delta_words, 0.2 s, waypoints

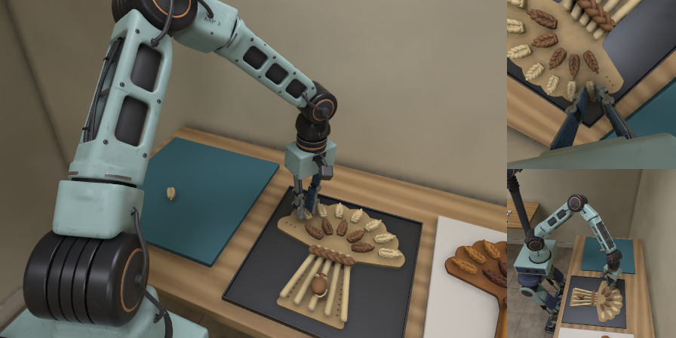R 117 632 684, 0 100 1, -86 1 -51, 21. Base. Camera 674, -1 60 80, 100 1 0

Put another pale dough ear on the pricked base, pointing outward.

R down 5 tipaway 0 open 3
